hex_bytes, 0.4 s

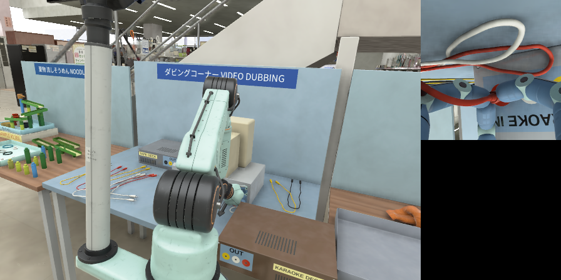R 166 577 996, 52 57 63, -39 -50 77, 6, tips 0 -9 130, 14 6 133, -8 -1 130. Base. Camera 622, 1 29 96, 100 -4 0

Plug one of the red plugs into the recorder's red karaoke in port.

7D983985F800800800FFF80080E7F380080080080D7FF7F9800800800
